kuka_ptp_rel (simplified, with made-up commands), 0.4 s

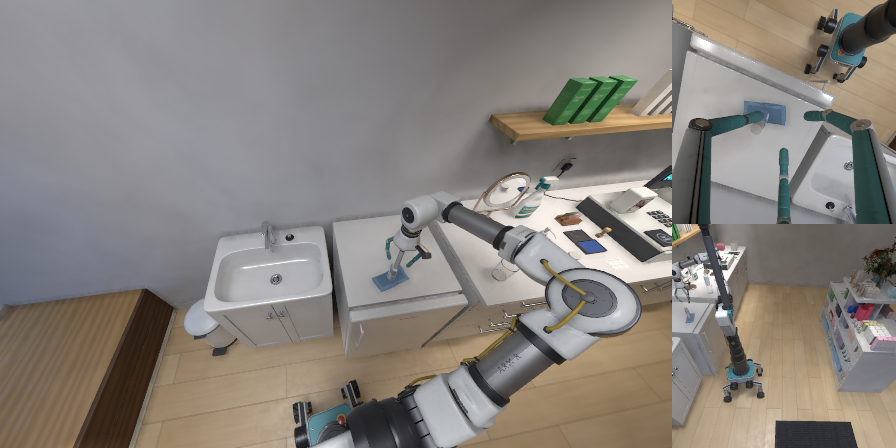R joints -6 135 1 102 -47 74 115, 447 -379 1113, 0 0 -100, 27 96 0, 69, tips 0 -41 199, 35 21 199, -35 20 199. Torso joints 331. Base. Head -17 49. Camera 94 -33 1854, 63 -19 -75, -30 -95 0

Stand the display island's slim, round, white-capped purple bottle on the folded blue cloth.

END
